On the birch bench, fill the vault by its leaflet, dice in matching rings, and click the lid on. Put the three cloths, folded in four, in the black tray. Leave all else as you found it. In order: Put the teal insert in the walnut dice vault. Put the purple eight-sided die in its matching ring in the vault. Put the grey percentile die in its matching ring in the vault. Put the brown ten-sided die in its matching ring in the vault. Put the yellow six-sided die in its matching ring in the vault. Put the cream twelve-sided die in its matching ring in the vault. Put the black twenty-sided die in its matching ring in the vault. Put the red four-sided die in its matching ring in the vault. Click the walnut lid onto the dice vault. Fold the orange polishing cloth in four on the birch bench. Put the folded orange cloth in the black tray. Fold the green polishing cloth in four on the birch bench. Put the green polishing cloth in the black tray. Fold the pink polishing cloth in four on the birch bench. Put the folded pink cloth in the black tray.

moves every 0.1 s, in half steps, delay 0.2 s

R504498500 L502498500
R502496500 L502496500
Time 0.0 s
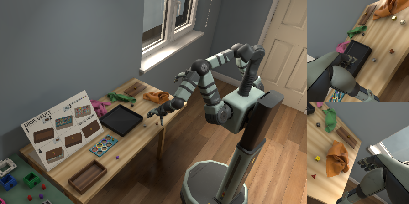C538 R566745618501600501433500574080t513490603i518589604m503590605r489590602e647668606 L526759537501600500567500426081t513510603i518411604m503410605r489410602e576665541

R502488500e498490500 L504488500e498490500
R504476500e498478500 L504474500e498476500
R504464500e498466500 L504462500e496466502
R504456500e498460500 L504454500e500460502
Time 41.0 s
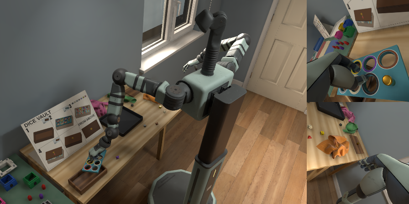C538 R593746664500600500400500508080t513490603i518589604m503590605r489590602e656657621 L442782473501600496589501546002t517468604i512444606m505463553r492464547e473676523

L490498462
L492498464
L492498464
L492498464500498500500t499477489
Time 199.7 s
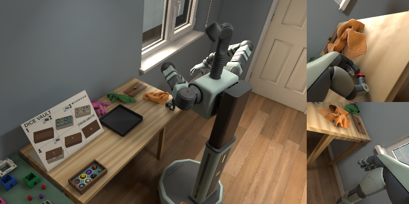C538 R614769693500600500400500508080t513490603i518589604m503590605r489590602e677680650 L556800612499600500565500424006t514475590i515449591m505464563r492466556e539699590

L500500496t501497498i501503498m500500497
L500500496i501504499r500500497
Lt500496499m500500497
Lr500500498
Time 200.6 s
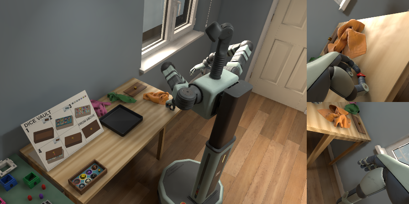C538 R614769693500600500400500508080t513490603i518589604m503590605r489590602e677680650 L555799612499600500565500424005t514475590i516450591m505464557r492466551e539699590

Lt501496498m500499499r500499498
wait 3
L502502498
hold
hold
L500500496
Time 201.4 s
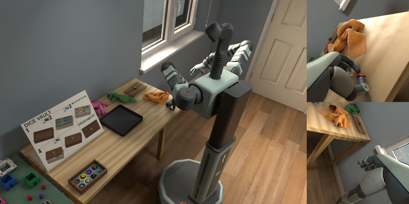C538 R614769693500600500400500508080t513490603i518589604m503590605r489590602e677680650 L556799612499600500565500424006t515475590i516450591m505463554r492465548e539699590

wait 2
L500492498
L500484498
L500482498
L500482496t500497500i500503499r500499500
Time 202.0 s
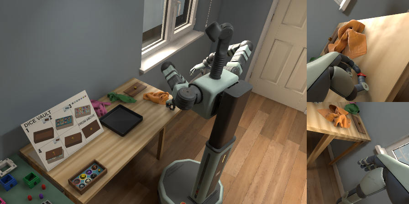C538 R614770693500600500400500508080t513490603i518589604m503590605r489590602e677680650 L556798612499600500565500424003t515473589i516452591m505463554r492465548e539698590

hold
L500494498t499500502i499501502m500501508r500501507
Lt499497502i500502502
Lt499496501i500503501
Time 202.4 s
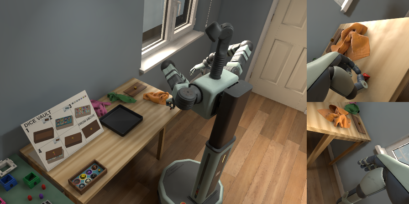C538 R614770693500600500400500508080t513490603i518589604m503590605r489590602e677680650 L556796612499600500565500424000t515469589i516455590m505463555r492464548e538696590

Lt500499500i500499500
L500494498t500504500i499493500
L502486496500502500500t500506500i499491500
L504476496500504500500t500505500
